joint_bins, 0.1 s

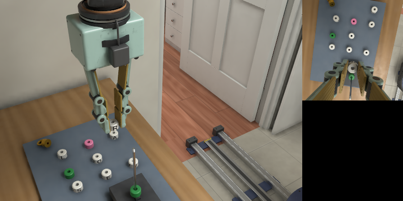R joints 19 45 78 0 57 71, 895 -297 1065, 1 -1 -100, -100 -2 -1, 25. Torso joints 158. Base. Camera 1092 204 1526, -40 -68 -61, -86 51 0

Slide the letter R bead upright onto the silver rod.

124 125 132 129 127 133 2 128 128 128 128
